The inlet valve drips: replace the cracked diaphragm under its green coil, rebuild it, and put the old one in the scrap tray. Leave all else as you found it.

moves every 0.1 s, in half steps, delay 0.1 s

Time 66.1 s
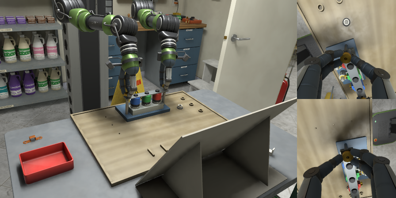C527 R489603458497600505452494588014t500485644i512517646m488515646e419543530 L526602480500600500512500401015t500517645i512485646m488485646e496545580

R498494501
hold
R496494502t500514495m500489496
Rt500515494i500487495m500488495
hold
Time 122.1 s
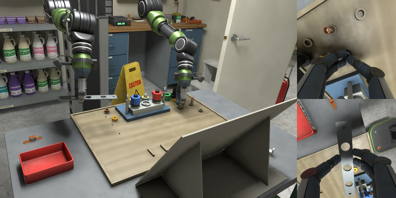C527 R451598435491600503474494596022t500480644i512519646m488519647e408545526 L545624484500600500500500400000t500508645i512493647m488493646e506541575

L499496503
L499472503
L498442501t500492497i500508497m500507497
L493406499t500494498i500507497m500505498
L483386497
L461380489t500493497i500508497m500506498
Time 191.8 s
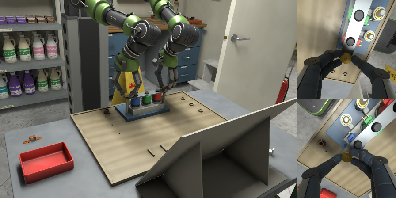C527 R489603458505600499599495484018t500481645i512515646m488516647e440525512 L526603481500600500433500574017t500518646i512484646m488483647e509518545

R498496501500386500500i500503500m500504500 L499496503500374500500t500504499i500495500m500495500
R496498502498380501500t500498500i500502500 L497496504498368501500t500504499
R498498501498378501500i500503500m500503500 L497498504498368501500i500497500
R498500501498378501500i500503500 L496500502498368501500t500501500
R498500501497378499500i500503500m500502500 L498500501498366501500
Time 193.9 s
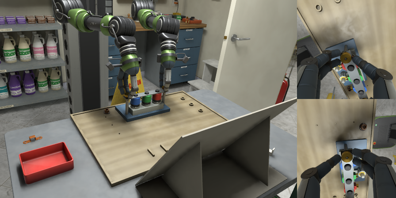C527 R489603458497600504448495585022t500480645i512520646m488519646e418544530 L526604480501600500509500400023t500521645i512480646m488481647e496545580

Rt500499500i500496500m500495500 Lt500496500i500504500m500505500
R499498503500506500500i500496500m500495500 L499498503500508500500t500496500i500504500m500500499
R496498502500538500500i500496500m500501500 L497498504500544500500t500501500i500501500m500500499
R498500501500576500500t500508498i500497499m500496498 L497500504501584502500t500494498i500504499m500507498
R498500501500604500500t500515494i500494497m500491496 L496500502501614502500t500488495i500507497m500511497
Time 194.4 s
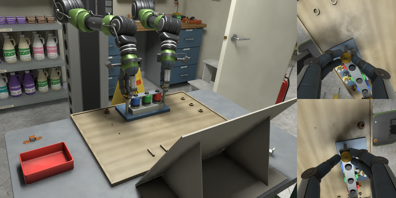C527 R489603458498600505460494591019t500479645i512515646m488516647e418543530 L526603480501600501494501400019t500519646i512483647m488483646e497544579

R498500501500616500500t500518493i500492496m500487495 L498498501499626503500i500507497
R498498501500620500500t500518493i500490496m500487495 L498498501498630501500t500488495i500508497
R497498504498620501500 L499496503499632503500t500487495i500510496m500511496
R497496504499620503500m500486495 L499496503501632502500t500485494i500511496m500512495
R499498503499620503500 L499496503501632502500t500484493i500512495m500514494
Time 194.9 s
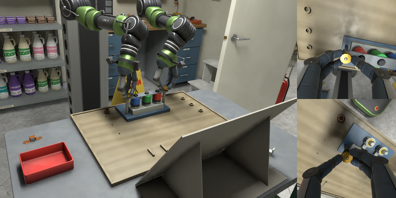C527 R488603458503600505537494593014t500483644i512514645m488515646e426539526 L525604480501600501420501440015t500517645i512484646m488485646e504539570

R499498503501622502500 L499496503501632502500m500513495
R500496504501622502500 L498496501501632502500
R500496504501620502500 L498496501503632501500i500512496
R499498503501616502500 L499496503503628501500
R499498503503592501500 L499496503503600501500
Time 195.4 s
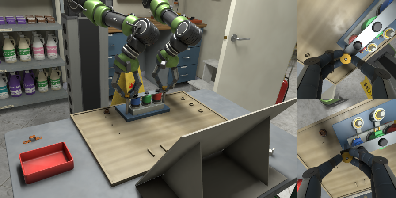C527 R488603458506600501596494527014t500483645i512514645m488515646e437530517 L526604481501600499407501536014t500517644i512485645m488486646e510525552

R499496503502562499500 L499496503503566501500
R499496503502532499500 L497496504502532499500
hold
L497496504501504497500
hold
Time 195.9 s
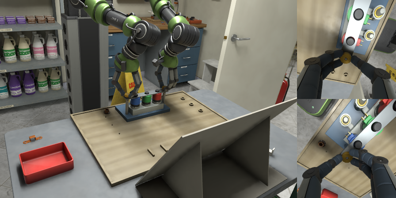C527 R488603458505600499598495481014t500483645i512514645m488515646e440525512 L526604481500600500434500575015t500517644i512485646m488486646e510518544

R498498501
Rt500513495i500492497m500489496 Lt500487495i500509497m500511496
R498494501t500505498i500497499m500496499 L498494501t500495499i500504499m500504499
R498492501500494500500t500499500i500501500m500501500 L498492501500496500500t500501500i500499500m500499500
R498494501500462500500t500498500i500502500m500502500 L498492501500460500500t500502500i500498500m500498500
R498494501500422500500t500497500i500503500m500503500 L496494502499414498500t500502500i500497500m500497500
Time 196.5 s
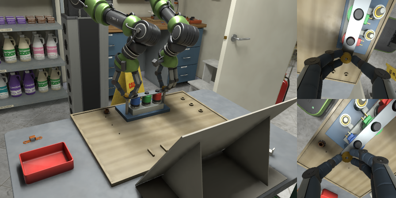C527 R488603458505600499598495482017t500482645i512515646m488516647e440525512 L526604481500600500434500575017t500519645i512484646m488485646e510517544

R498496501500394500500t500497500i500503500m500504500 L497496504499382498500t500502499i500496500m500497500
R498498501500382500500 L498496505498370501500
R498498501498378501500t500499500i500503500m500504500 L498496505498368501500
R498498501497378499500t500499500i500503500 L497498504498366501500t500501500i500498500m500497500
R499498503497378499500 L496500502498366501500t500501501i500498500m500497500
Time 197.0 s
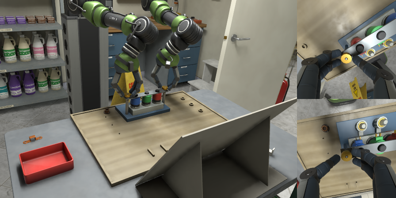C527 R489603458505600503589494545024t500478645i512519646m488520647e434533520 L526603480501600501401501514023t500522644i512480646m488481646e509530558

R496500502499378498500i500502501 L498500501498366501500t500501501m500497500
R498500501498378501500 L498500501497366499500t500501501
R498498501497378499500t500499501 L498498501497368499500
R501498502499380498500 L501500502496368497500i500499500
R498500501499384498500 L501500502496372497500
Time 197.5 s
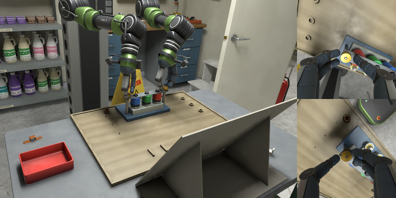C527 R489603458500600506506494600028t500477645i512522647m488522647e424541528 L526603480500600502445501417028t500523645i512478646m488478647e502541574

R500502500499408498500 L500502500496398497500
R500502500499438498500 L499502498496434497500
R498502501499470498500 L500502500499468498500
R498500501499488498500
L501500502
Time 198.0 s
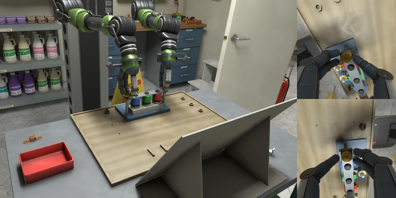C527 R489603458497600505446494584029t500476646i512522647m488522647e418543530 L526603480500600500510500401028t500523646i512478646m488478647e496545580

hold
hold
R499500503500504500500t500505500i500496500m500497500 L499498503499504498500t500496500i500502500m500503500
R499500503500508500500t500506500i500494500m500495500 L499498503499506498500t500495500i500504501m500505500
Rt500506500m500495500 Lt500495500
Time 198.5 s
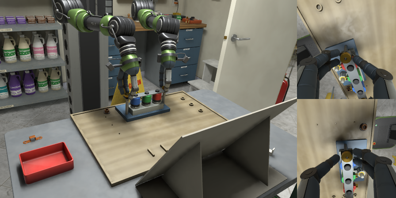C527 R489603458497600504446495584025t500478646i512521647m488521647e418544530 L526604480500600500510500401026t500521646i512478646m488479647e496545580

Rt500506500i500494500m500495500 L499498503500504500500t500495500i500504500m500505500
Rt500501500i500494500m500495500 Lt500495500i500506500m500505500
R499498503500506500500t500500499i500499500m500495500 L499498503500508500500t500500499i500506500m500505500
R497498504500540500500t500509496i500494497m500495498 L499498503500542500500t500498499i500501499m500501499
R496498502500576500500t500517493i500490495m500491496 L497500504500584500500t500491497i500505498m500505498
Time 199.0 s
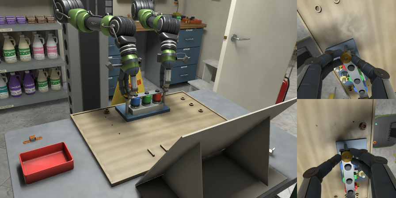C527 R489603458498600505450495587018t500481646i512516647m488516647e418544530 L526603480501600500505500400018t500519646i512483647m488484647e496545580

R498500501500604500500t500522490i500486494m500488494 L498500501500614500500t500483494i500509496m500509496
R496498502500616500500m500489495 L498498501500626500500t500479491i500513495m500513495
R497498504498620501500t500520492 L497498504501630502500
R496498505499622503500 L498496505501632502500t500482492m500514495
R497496504499622503500 L498496505501634502500
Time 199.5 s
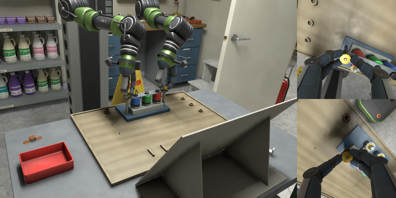C527 R489604458503600505528494596014t500483645i512515646m488515646e424541527 L525604480502600500427502432014t500516645i512485646m488484646e502541573

R497496504501622502500 L500496504501632502500
R498496505501620502500 L500496504501632502500
R498498505501620502500 L500496504503632501500
R498498505501620502500 L502496504503632501500
R498496505501618502500 L502496504503628501500
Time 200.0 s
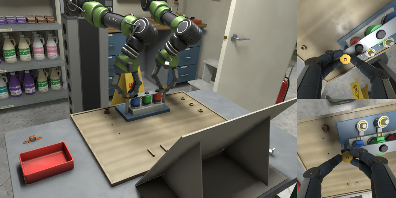C527 R488604458506600502593494536014t500483645i512515646m488515646e435532519 L525604480501600499404502526014t500516645i512485646m488484646e509529556

R498496505501594502500 L502496504503600501500
R500496504503562501500 L502496504503566501500
R500496504503532501500 L500496504502534499500
hold
hold
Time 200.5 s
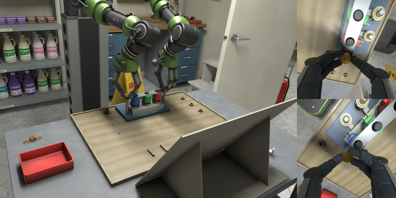C527 R488604458505600499598495481014t500483645i512515646m488515646e440525512 L525604481499600500435500576014t500516645i512485646m488484646e510518545

hold
R499494503t500515494i500489496m500490496 L501494502t500486495i500509497m500512496
R499492503499492498500t500506498i500496499m500496499 L501492502501492497500t500494498i500503499m500504499
R501492502499458498500t500499500i500501500m500501500 L501492502499454498500t500501500i500499500m500499500
R501494502499418498500t500498500i500502500m500502500 L501492502499410498500t500502500i500498500m500498500
R501494502500390500500t500497500i500503500m500503500 L499494503499380498500t500502500i500497500m500497500
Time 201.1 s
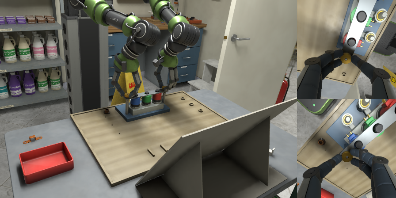C527 R488603458506600500600494495018t500481646i512517647m488516646e439526513 L526604480501600500424501566018t500519646i512484646m488483647e509519546

R499496503498380501500t500497500i500504500m500504500 L497496504498368501500t500502499i500495500m500496500
R498498501498378501500t500496499i500505499m500505500 L497498504498366501500t500503499i500495500m500495500
R498500501498378501500i500504499 L499498503498366501500i500496500
R498500501498378501500t500498500i500502500 L498498501498366501500t500502500
R496500502497378499500 L496500502498366501500
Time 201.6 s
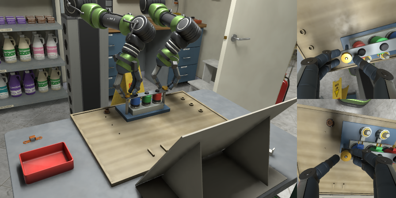C527 R489603458504600505565494576028t500476645i512522646m488521646e432535522 L526603480501600501404502472027t500523645i512479646m488478647e507533562

R496498502497380499500 L497500504496368502500
R498498501499380498500t500501500 L499500503497368499500i500499500
R500500500499378498500 L501500502497368499500
R500500500499384498500 L500500500496372497500
R498502501497410499500 L499502498496402497500
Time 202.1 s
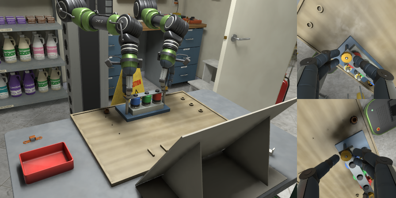C527 R489603458499600506486494599029t500476645i512522647m488522646e422542529 L526603480500600502465501406028t500523645i512478646m488478647e500543576

R500502500499444498500 L499502498496438497500
R498504501499472498500
L499500503499490498500
hold
hold
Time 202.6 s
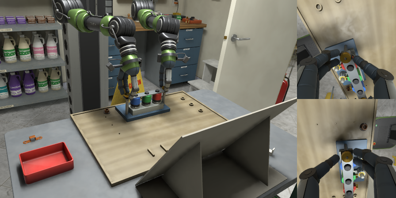C527 R489604458497600504445495584028t500476645i512522647m488522646e418544530 L526604480500600500511500401028t500523645i512477646m488478647e496545580

hold
R498496501500504500500t500505500i500495500m500496500 L498498501500504500500t500496500i500504500m500505500
R498496501500508500500 L498498501502506499500
R498496501t500505500i500495500m500496500 L500498500502506499500t500496500i500504500m500505500
Rt500505500i500495500m500496500 Lt500496500i500504500m500505500
Rt500505500i500495500m500496500 Lt500496500i500504500m500505500
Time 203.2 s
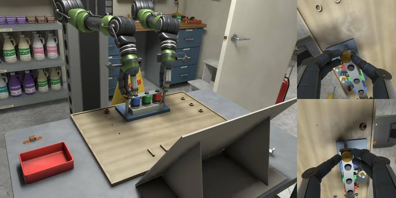C527 R489603458498600504448495585020t500481645i512518647m488518646e418544530 L526603480501600500509500400021t500520645i512481646m488482647e496545580

R499498503500506500500t500499500i500499500m500496500 L499498503498508501500t500499500i500504500m500501499
R497500504500540500500t500504498i500496498m500498499 L497500504500542500500t500497499i500502499m500504498
R496500502500576500500t500512495i500492496m500493497 L497500504500584500500t500490496i500507497m500509496
R498500501500604500500t500519492i500488495m500489495 L499500503500614500500t500483493i500511496m500513496
R496498502501616502500t500520492i500488496m500489496 L499498503501626502500t500482492i500512495m500512495
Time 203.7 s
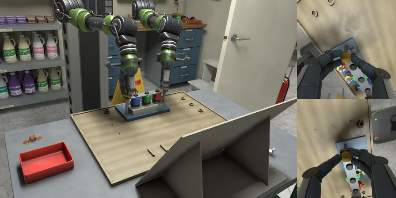C527 R489603458499600505467495594017t500482645i512515646m488516646e419543530 L526604480501600501486501401017t500518645i512484646m488485646e498544579

R496498502501620502500t500518492i500488496m500489496 L499498503501630502500m500512496
R497498504498620501500 L499496503499632503500
R497498504498620501500 L499496503499632503500
R497498504499620503500t500517493i500487495m500488496 L501496502501632502500
R497498504501620502500 L501496502501632502500
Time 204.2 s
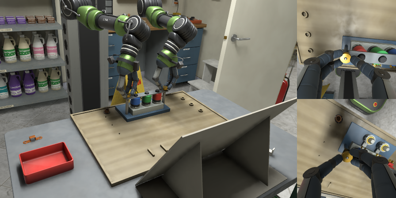C527 R489603458503600505546494589015t500484645i512515646m488516646e429538525 L525604480501600500415501448014t500516644i512484646m488485646e505537567

R498498505501620502500 L501496502501632502500
R498498505501620502500 L501496502503632501500
R498498505501616502500 L501496502503628501500
R499498503503592501500 L499496503503602501500
R499498503502560499500 L499494503503566501500
